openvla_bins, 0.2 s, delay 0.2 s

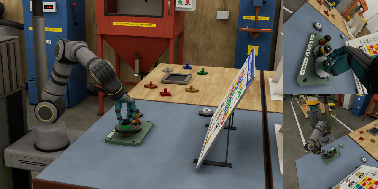R -58 89 1378, -2 96 27, 72 -18 67, 22, tips 15 23 104, 21 57 105, 5 58 104. Base. Camera 558, 1 -96 -29

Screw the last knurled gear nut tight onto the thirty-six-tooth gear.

129 128 128 127 206 151 23 128 127 128 128 129 128 128 128 128 128 128 128
